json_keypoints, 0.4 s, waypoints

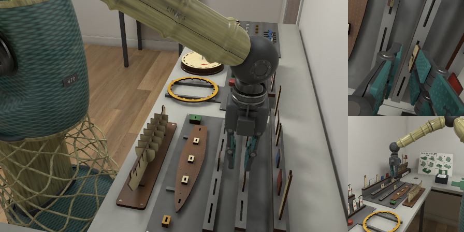R 801 -78 114, 0 0 -100, 94 33 0, 22. Base. Camera 960 -615 591, -43 71 -56, 86 52 -1
{"arm": {"points": [801.1, -78.4, 234.2, 780.9, -85.2, 114.3, 820.5, -71.2, 114.2]}, "base": [0.0, 0.0, 0.000]}

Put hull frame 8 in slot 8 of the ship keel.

{"arm": {"points": [816.3, -76.5, 193.6, 797.1, -82.8, 73.5, 837.0, -69.7, 73.8]}, "base": [0.1, 0.0, 0.000]}
